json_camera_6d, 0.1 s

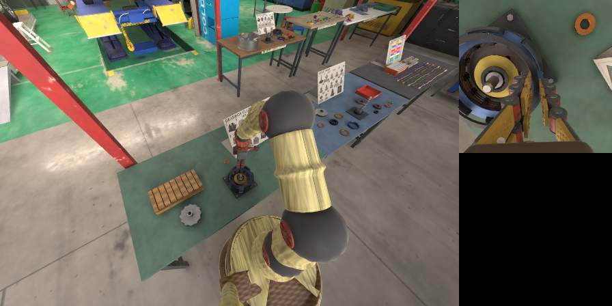R 66 72 961, 0 60 80, -4 -80 60, 11. Base. Camera 929, 0 -59 -81
{"arm": {"position": [0.066, 0.072, 0.961], "rotation": [-0.999, 0.032, -0.026, -0.041, -0.803, 0.595], "gripper": 0.011}, "base": [0.000, 0.000, 0.000]}

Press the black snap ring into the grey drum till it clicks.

{"arm": {"position": [0.064, 0.079, 0.974], "rotation": [-0.999, 0.032, -0.026, -0.041, -0.794, 0.606], "gripper": 0.000}, "base": [0.000, 0.000, 0.000]}
